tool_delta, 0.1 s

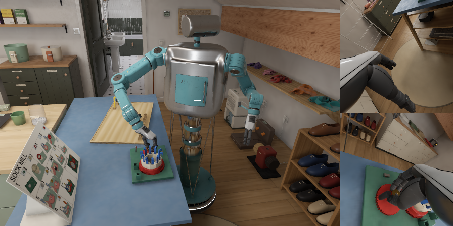R -102 739 1021, 0 100 1, 90 0 -43, 15, tips 17 32 123, 24 57 124, 6 66 126. L 456 705 1094, 2 99 14, 29 -14 94, 96, tips 15 12 123, 21 -106 124, 4 -106 125. Base. Camera 794, 1 45 89, 100 -1 0

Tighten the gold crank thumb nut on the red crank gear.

R493500499500499505485t498526489i499495498m499479491 L500499500500500500500 B500500500
